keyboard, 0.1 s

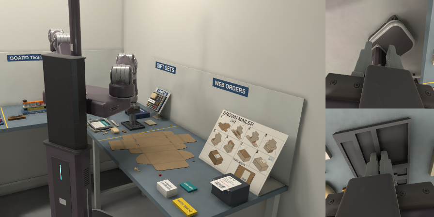R -184 720 1971, 1 100 0, 85 0 53, 7. L -635 635 1855, 0 100 0, 99 0 14, 30. Base. Camera 742, 1 29 96, 100 -4 0

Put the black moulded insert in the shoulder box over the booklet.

R> a3 r7 x7
